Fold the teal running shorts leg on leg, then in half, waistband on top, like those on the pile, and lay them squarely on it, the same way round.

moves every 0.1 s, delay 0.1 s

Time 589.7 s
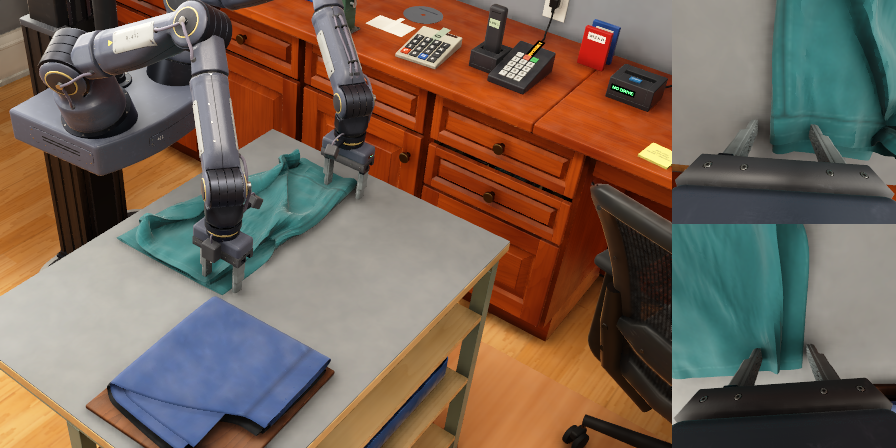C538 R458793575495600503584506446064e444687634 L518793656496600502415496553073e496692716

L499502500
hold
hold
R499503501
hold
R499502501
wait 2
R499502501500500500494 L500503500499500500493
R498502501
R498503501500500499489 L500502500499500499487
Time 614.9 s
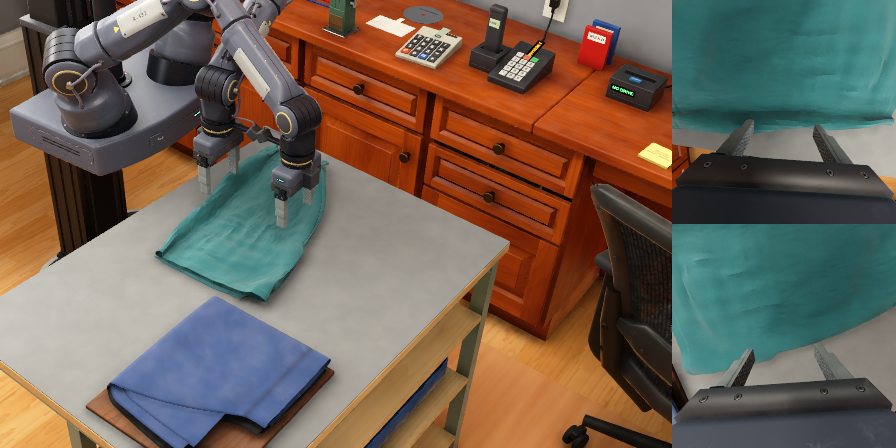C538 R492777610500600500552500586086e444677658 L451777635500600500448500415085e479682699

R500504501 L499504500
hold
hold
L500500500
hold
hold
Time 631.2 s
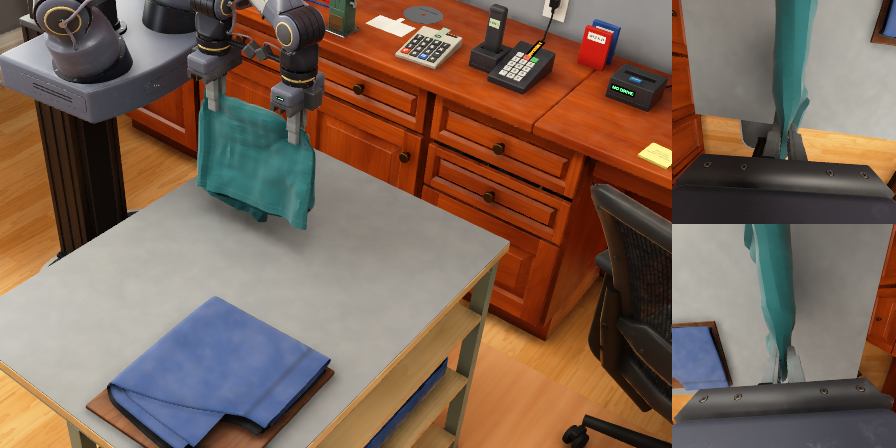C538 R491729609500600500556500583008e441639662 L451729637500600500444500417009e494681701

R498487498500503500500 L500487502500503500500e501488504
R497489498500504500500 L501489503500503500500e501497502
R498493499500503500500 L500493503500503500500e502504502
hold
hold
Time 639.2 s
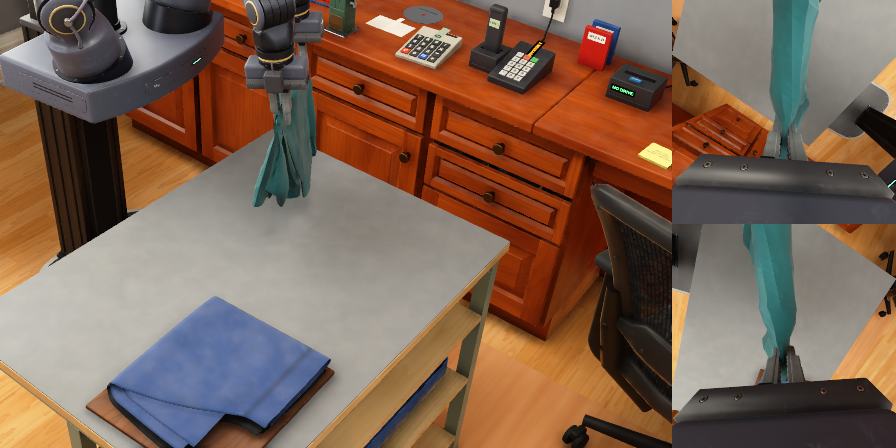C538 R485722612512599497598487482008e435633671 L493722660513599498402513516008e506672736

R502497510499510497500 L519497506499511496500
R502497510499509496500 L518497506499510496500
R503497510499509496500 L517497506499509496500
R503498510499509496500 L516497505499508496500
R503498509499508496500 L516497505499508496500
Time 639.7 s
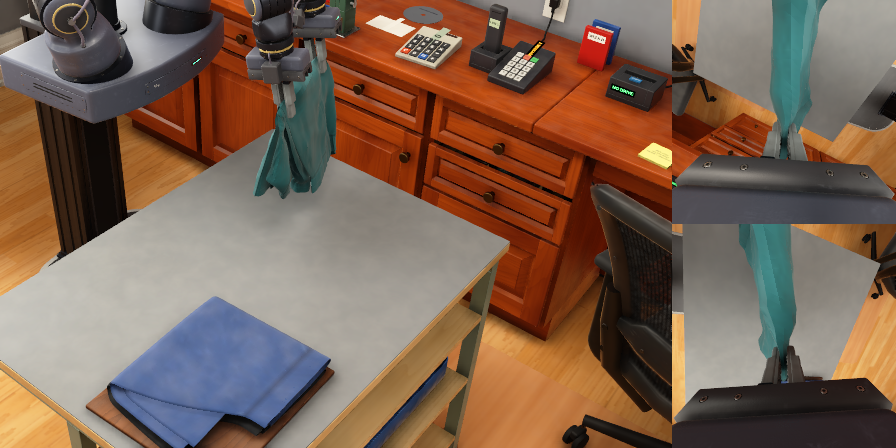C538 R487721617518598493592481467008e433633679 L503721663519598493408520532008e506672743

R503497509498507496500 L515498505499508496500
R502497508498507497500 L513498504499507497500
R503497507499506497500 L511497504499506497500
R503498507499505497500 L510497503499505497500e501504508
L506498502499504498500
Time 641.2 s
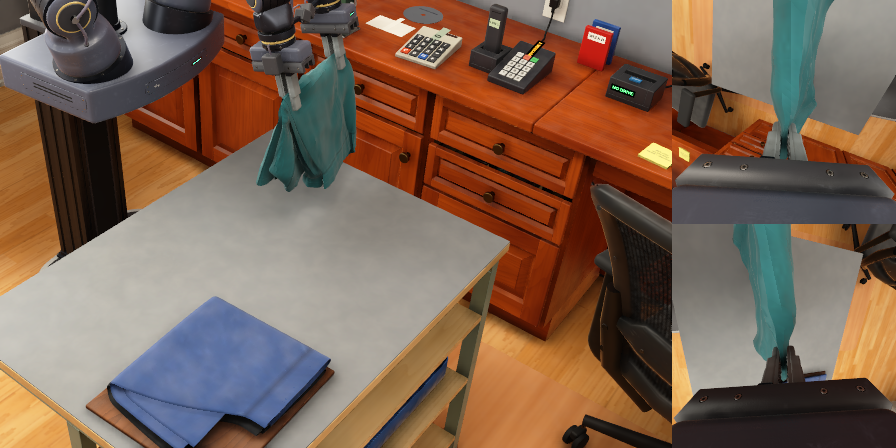C538 R489720621522597488586475456008e431634686 L511721665523597488414526544008e507673749

hold
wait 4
B500499500
B500494499
B499485498
B499475497
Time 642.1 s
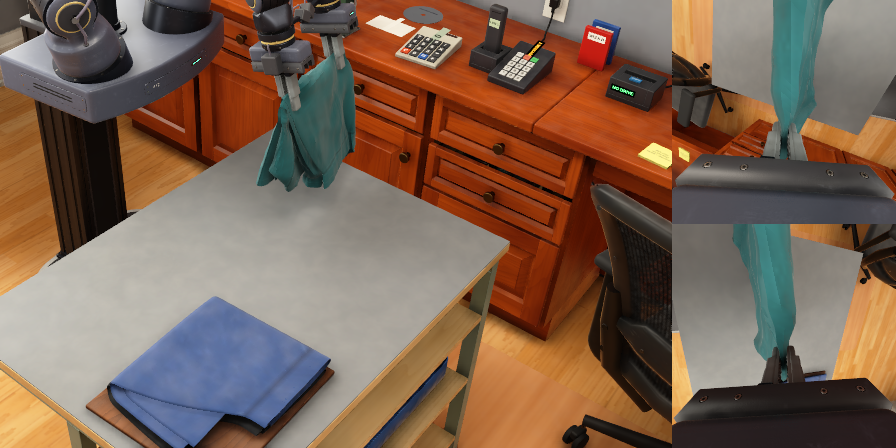C538 R489720621522597488586475456008e431634685 L510720665523597488414526544008e506673748

B499466496
B499458495
B499451494
B498444493
L498499499 B498439492
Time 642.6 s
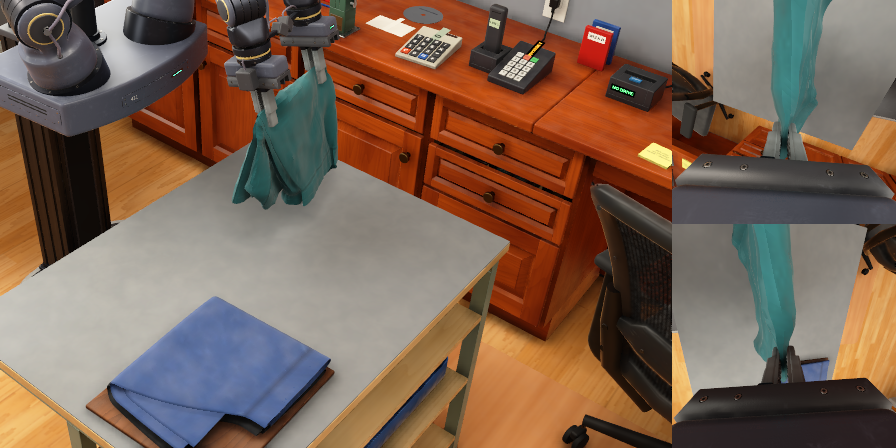C538 R475720601522597488585475454008e417634664 L498720644523597488415526545008e494673725

B498433491
B498430491
R499499500 B498428491
B498429491
B498429491
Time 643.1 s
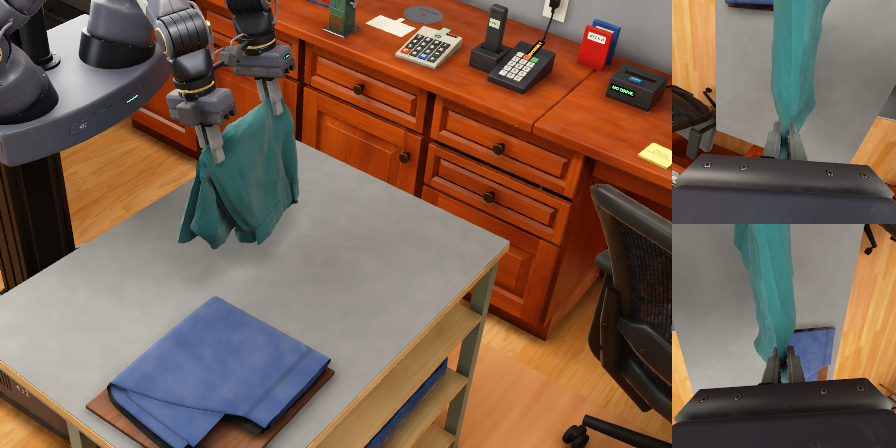C538 R452720567522597487584475451008e396634632 L476720610523597487416526548008e475673690

B498431492
B498434492
B498441492
B498447493
B499452494
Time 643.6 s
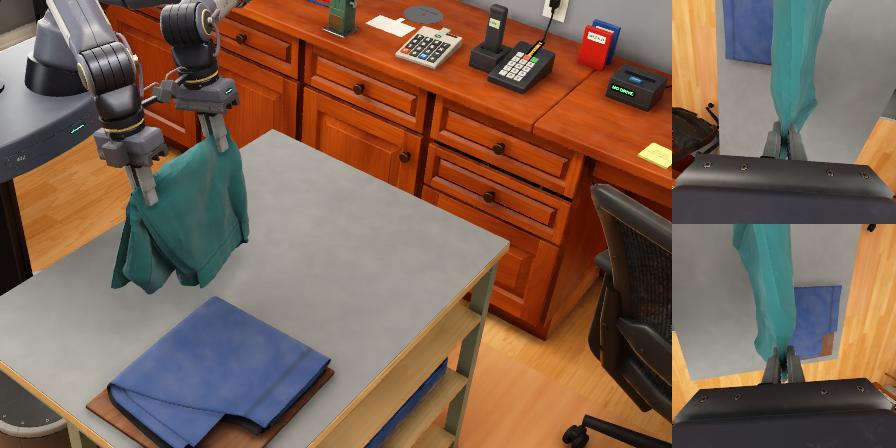C538 R429720536521597486582475449008e375634604 L454720578522597486418526551008e456673660

B499459495
B499467496
B499478497
B500487498
hold
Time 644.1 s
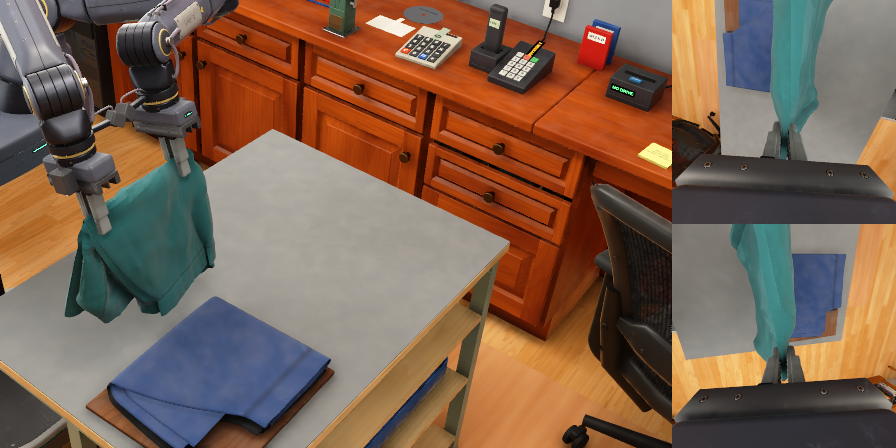C538 R417720521521597486581475448008e366634592 L443720562522597486419526552008e447673647

hold
hold
hold
hold
hold
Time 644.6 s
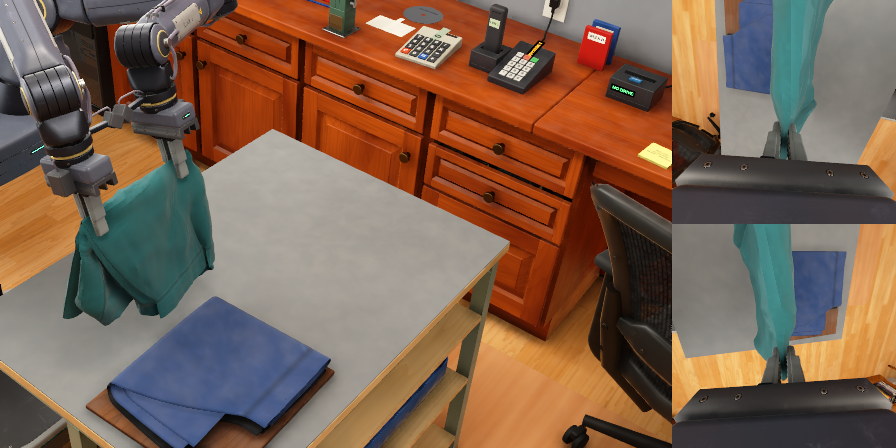C538 R417720521521597486581475448008e366634591 L443720562522597486419526552008e447673646

hold
hold
hold
hold
hold
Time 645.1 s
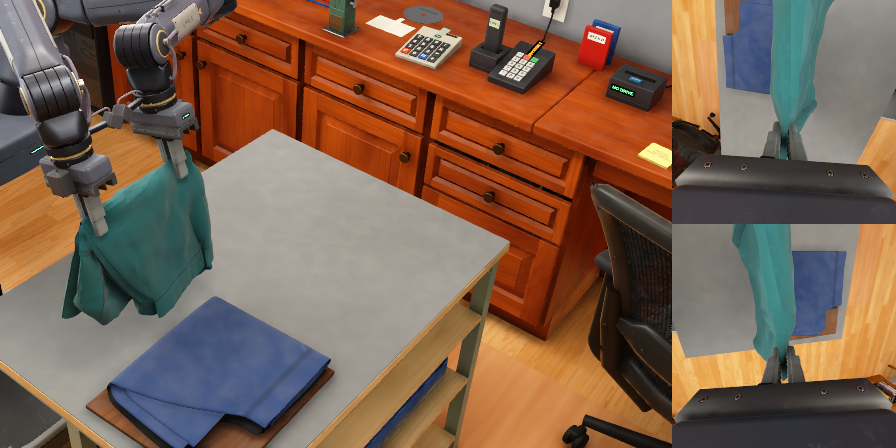C538 R417720521521597486581475448008e366634591 L443720562522597486419526552008e447673646

hold
hold
hold
hold
hold
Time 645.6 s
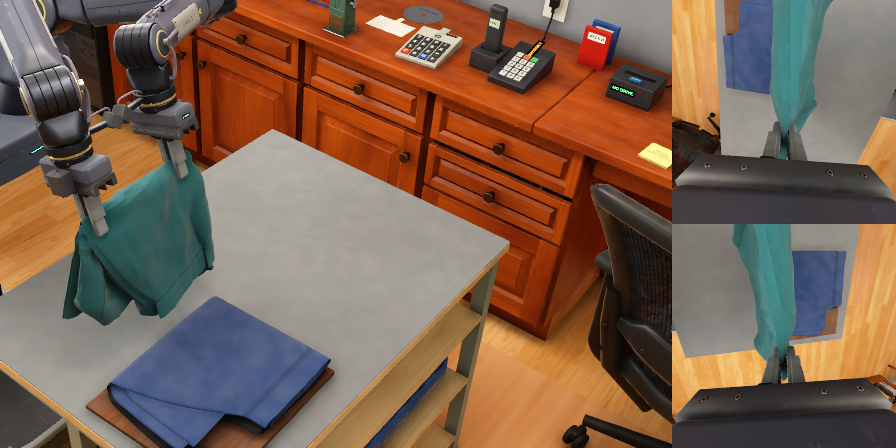C538 R417720521521597486581475448008e366634591 L443720562522597486419526552008e447673646

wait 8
R501498499499500499500 L501498498500500499500
R503497497499499497500 L503497497499500498500
R505497495498499496500 L505496495498500497500
R506497493498500496500 L506496494498501496500
R508496492497501496500 L508495492497501495500
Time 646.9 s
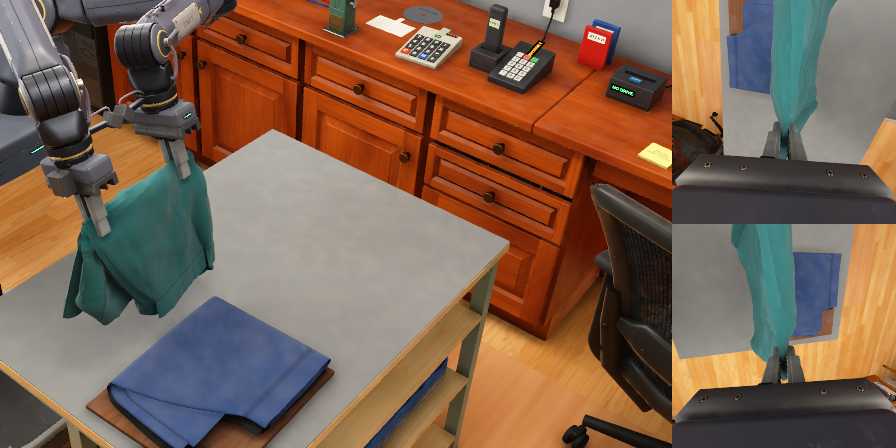C538 R419720519525596484581471449008e366633590 L445720560524596484419529551008e447672645

R509495491497501495500 L509495491497501495500
R510495490497500495500 L511495490497500494500
R512495488497500494500 L513495488496500494500e500502495
R515495487496500493500 L515495487496500493500e500503495
R516495486495500493500 L516495486496501493500e500503495
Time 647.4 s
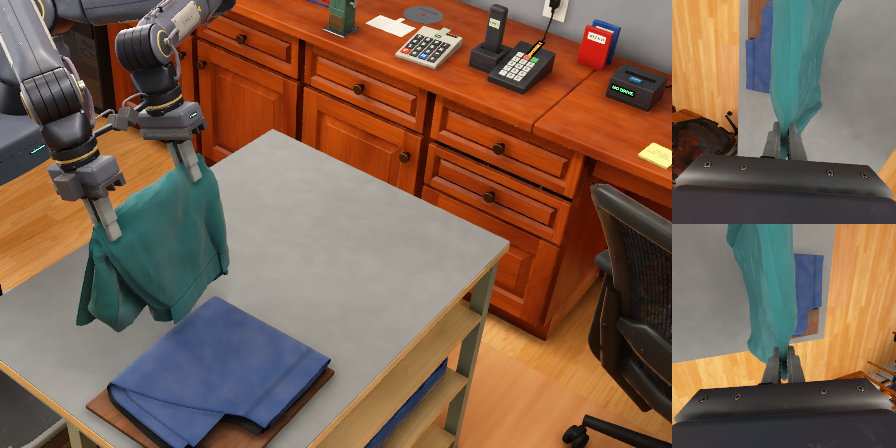C538 R425718514533592479578461451008e367634587 L451718555533592479422539549008e446672643

R517495484495501493500 L518494484495501492500
R519494483495501492500 L519494483495500492500
R521495482495500491500 L520495482495500492500
R521495481494500491500 L521496482494501491500e500505493
R523496480494500491500 L524496480494501491500e500507492
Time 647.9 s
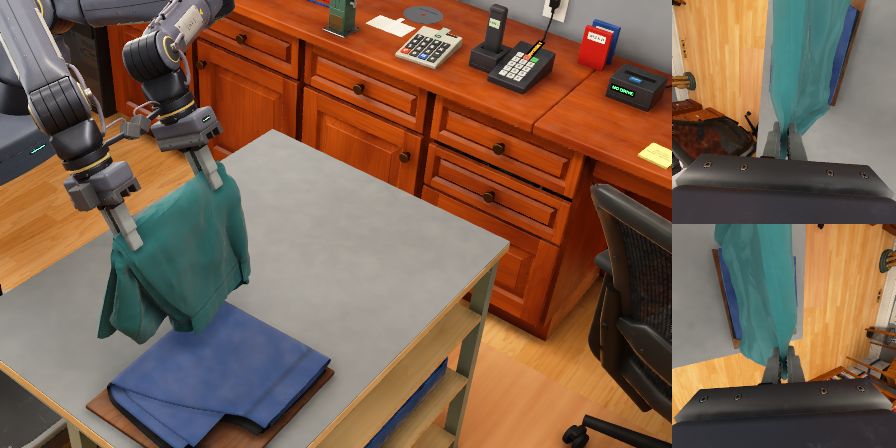C538 R436716505545585472571447454008e370636582 L462716546545585472428553546008e446672640

R524496481494500491500 L524496480494500491500e499505489
R525496479494500491500 L525496479494500491500e499506489
R525496478494500491500 L525496479494500490500e499507489
R526497478494500491500 L526497478494500490500e498507487
R526498478494501491500 L526497478494500491500e498508487
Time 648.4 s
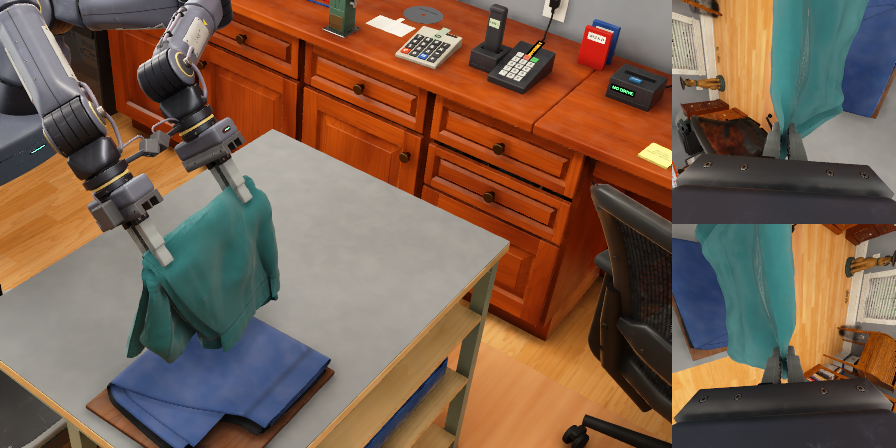C538 R450715494557574463562432460008e374641573 L476715535557574464438568540008e446675634

R525498479495500491500 L526498479494501491500e498509486
R525498479495500491500 L526498479494501491500e498510486
R525499479494500491500 L525499480494500491500e497510484
R525499480494500492500 L524499480495500492500e496510484
R523500482495500493500 L523500482495500492500e496511483
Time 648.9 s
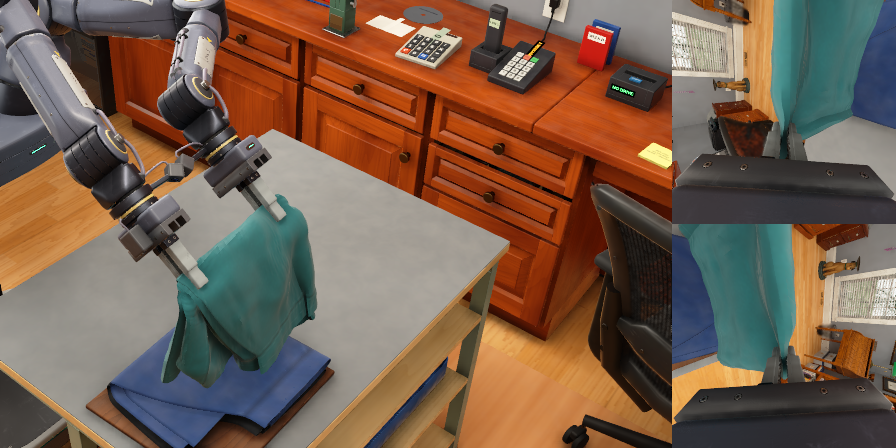C538 R463715484566562457552421466008e378646564 L489714525566562457448578534008e445679628

R523499482495500492500 L523500482495500492500e495510484
R521500483496500493500 L521501484495500493500e495510484
R519500484496500493500 L520500484496500494500e494512482
R519500486496500494500 L518501486496500494500
R517501487496500495500 L516501487496500494500
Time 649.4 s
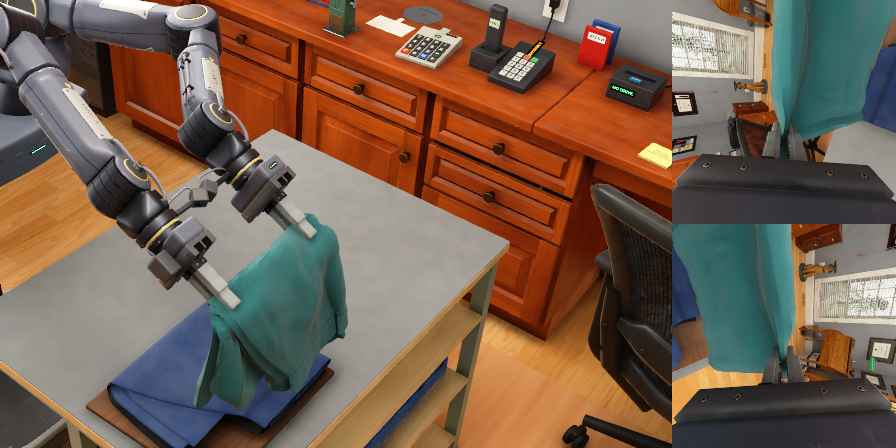C538 R476716474573549453541413473008e382658552 L502715515573550453458587527008e442685618

R515502489497500495500 L515501489497500495500
R513501489497500495500 L514501490497500496500
R512501490497500496500 L512501491497500496500
R510501492498500497500 L510502492498500496500
R508502494498500497500 L508501494498500496500
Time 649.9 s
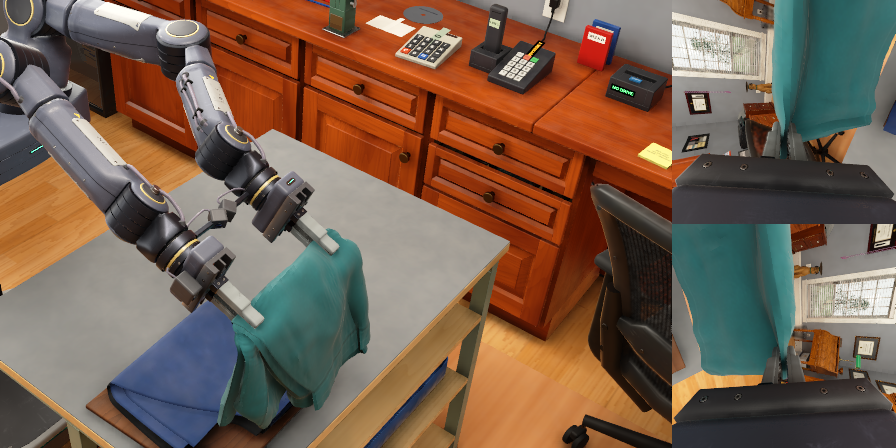C538 R485717468576542451535409478008e384669547 L510717509576542451465591523008e438688611

R507501495498500497500 L507501496
R505501496 L505501497498500498500
R504501497499500498500 L505500497
R502501498 L503501498499500498500
R501500499499500498500 L502500498
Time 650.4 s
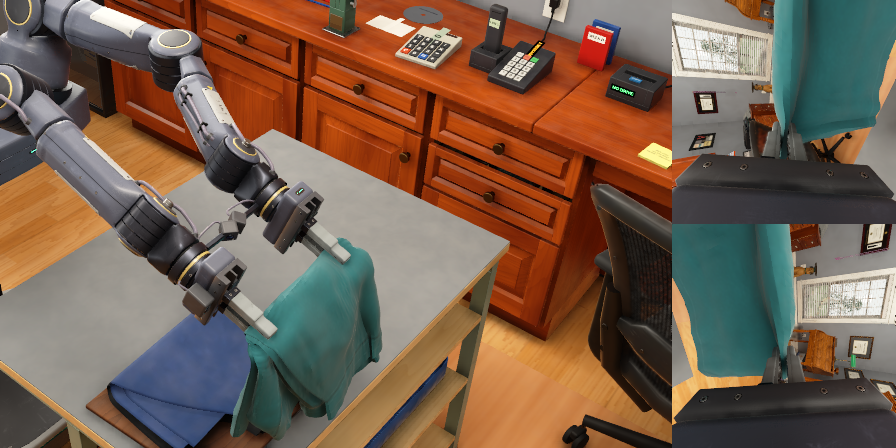C538 R489719465578539450532408479008e384676544 L514718506577539450468592521008e436690607

hold
L499498501499499499500
hold
hold
hold
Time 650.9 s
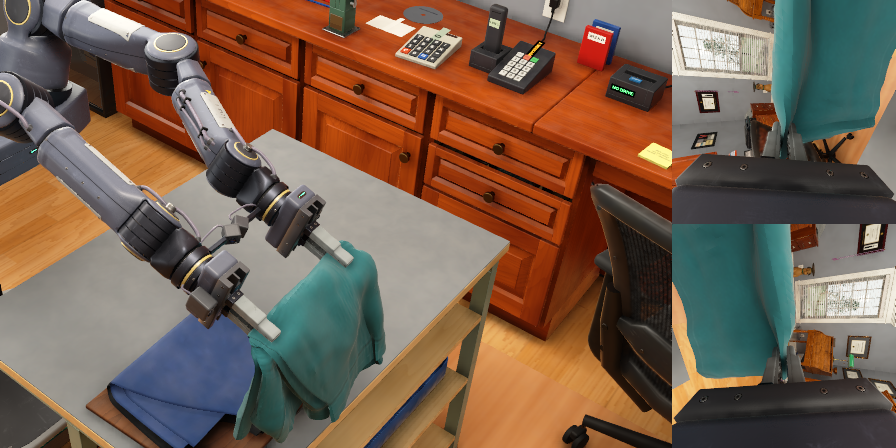C538 R489719465578537450531407480008e384678543 L515719506578537450469593520008e435690606

hold
L499498502
R497498502
L500497502
hold
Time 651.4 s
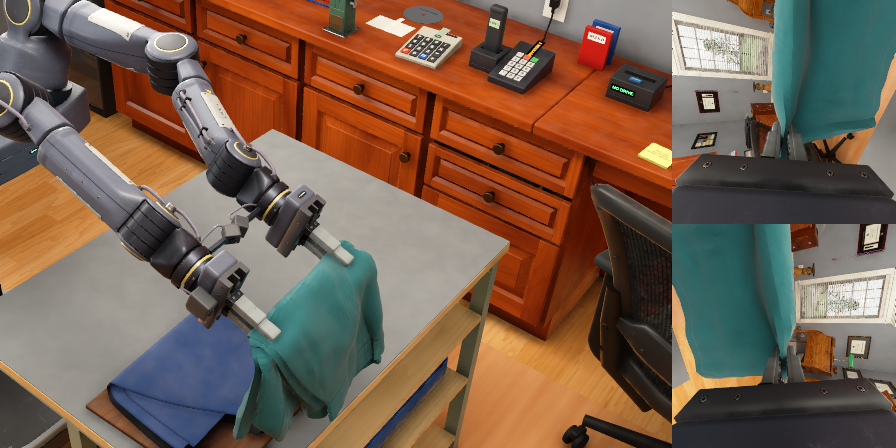C538 R489719465578537450531407480008e384678543 L515719506578537450469593520008e435690606

hold
L498499501
hold
hold
hold
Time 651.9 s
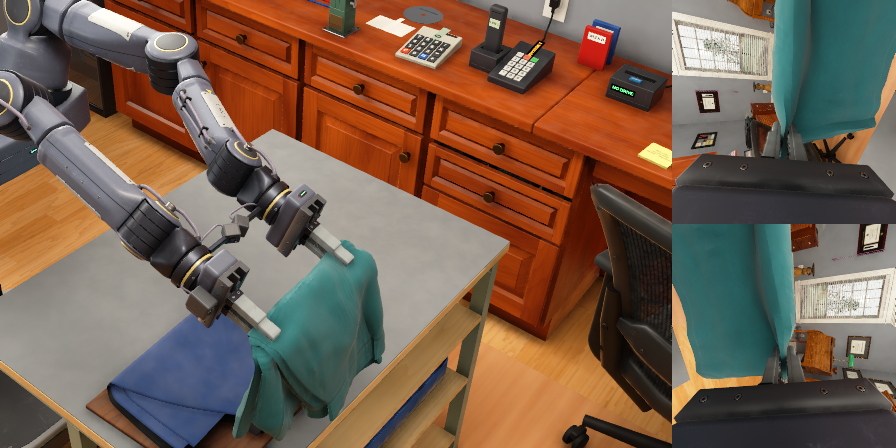C538 R489719465578537450531407480008e384678544 L515719506578537450469593520008e435690606

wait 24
R497499501
R497503501 L498503502
R497508501 L498508502
R497511501 L499511502
R497511502 L499511501
R497511502 L498511501
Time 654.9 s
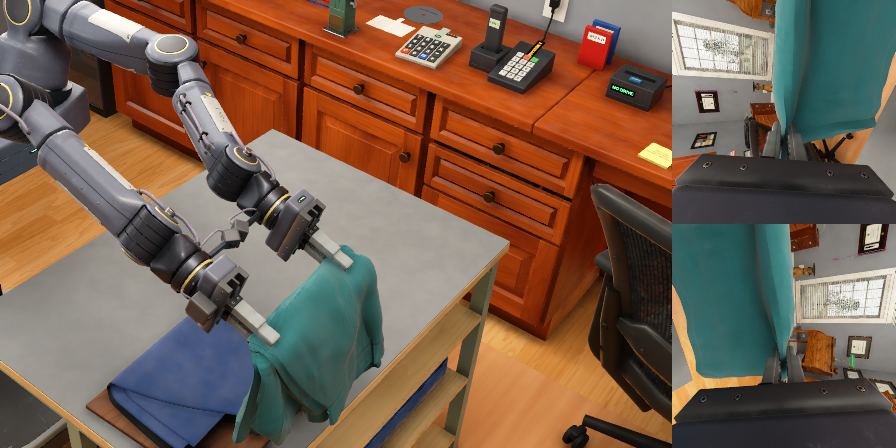C538 R489723465578537450531407480008e384679543 L515723506578537450469593520008e435692606

R497512501 L497512501
R497513501 L498513502
R497513501 L498513502e497504497
R497514502 L498514502e496502496
R496515502 L497514502
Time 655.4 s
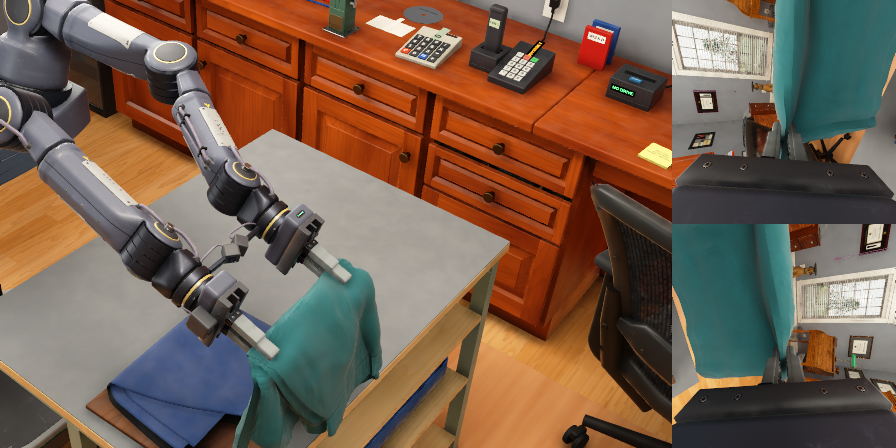C538 R489729465578537450531407480008e384683541 L515729506578537450469593520008e434694606

R495516503 L496516503
R494517503 L496517503e496506496
R493517505 L495517504e497502496
R493514505 L494512504e497499497
R492515506500500500500 L493515506e499502498
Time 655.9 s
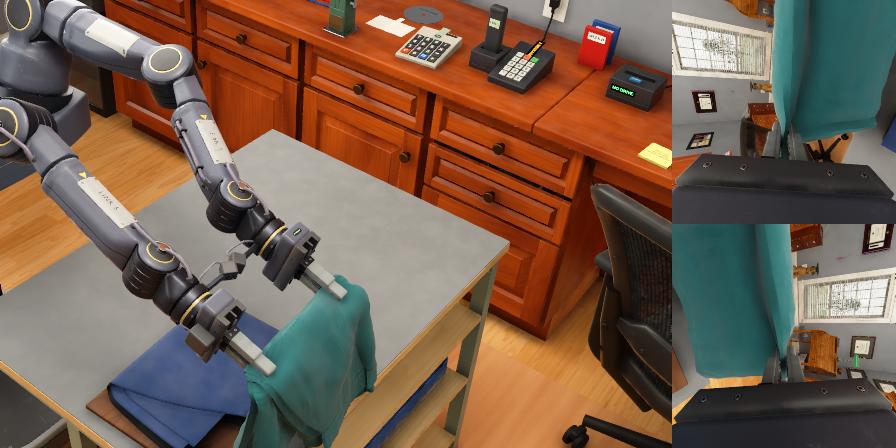C538 R488738466578537450531407480008e385689543 L514738507578537450469593520008e434696605

R491515505 L492514506500500500500e501502502
R488510507500500500500 L489509507501500501500e504500507
R485508510501500501500e505499516 L486508510501500501500
R483507511501500502500e504492515 L484507511501500502500
R482506511502500503500e504494516 L483507512502500502500
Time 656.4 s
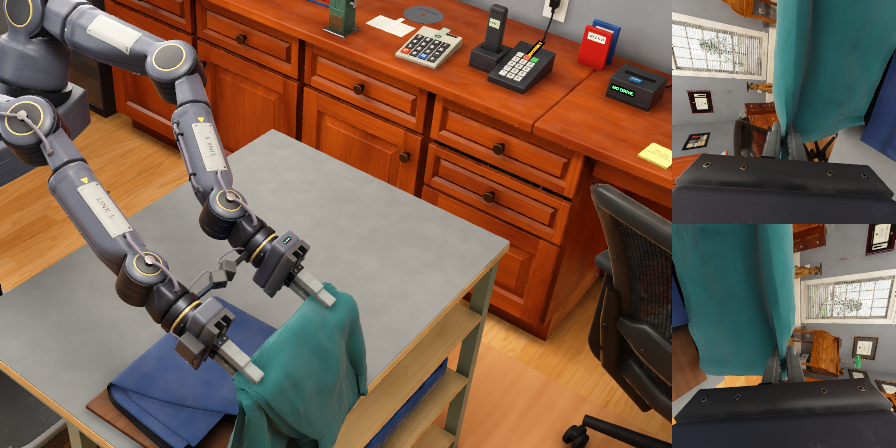C538 R483746469578539450533408479008e387693552 L509745510578539450467592521008e436695608

R482508511502500503500e503496516 L482507511502500503500
R483505511502500503500e503493513 L483506511502500503500
R483506511502501503500 L483505511502500503500
R482506511502500503500 L483505511502500503500
R482505511502500503500 L483504511502500503500
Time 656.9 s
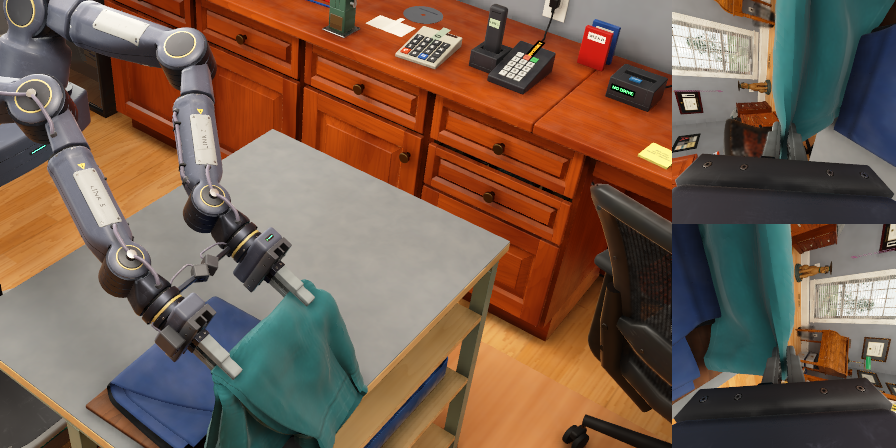C538 R474749475575545452538411476008e389689562 L500750516575545452462589524008e440692615

R482505511502500503500 L483506511502500503500
R484506510502500503500 L483507511502500502500
R484507509502500503500 L484507510502500502500
R484508510502500502500 L484508510502500502500
R483509510502500502500e501502510 L484509510502500503500e504503506
